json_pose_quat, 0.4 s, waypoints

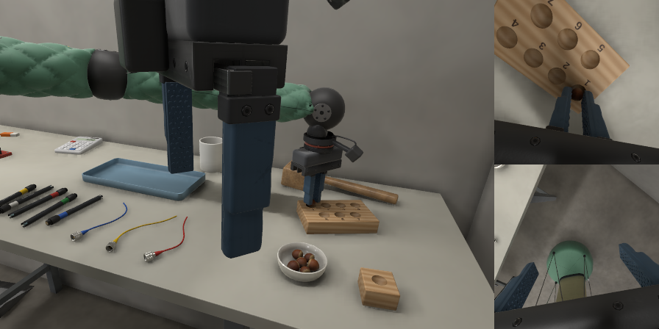R 604 -218 293, 0 0 -100, 0 -100 0, 110. L 979 109 52, 0 0 -100, -99 -10 0, 15. Camera 540 -405 387, 43 83 -36, 90 -44 4
{"right": {"position": [0.604, -0.218, 0.293], "rotation": [0.000, -1.000, 0.000, 0.001], "gripper": 0.110}, "left": {"position": [0.979, 0.109, 0.052], "rotation": [0.000, -0.742, 0.670, -0.002], "gripper": 0.015}}

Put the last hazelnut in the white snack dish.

{"right": {"position": [0.603, -0.218, 0.293], "rotation": [0.000, -1.000, 0.000, 0.000]}, "left": {"position": [0.936, 0.069, 0.088], "rotation": [0.001, -0.687, 0.727, -0.001], "gripper": 0.012}}
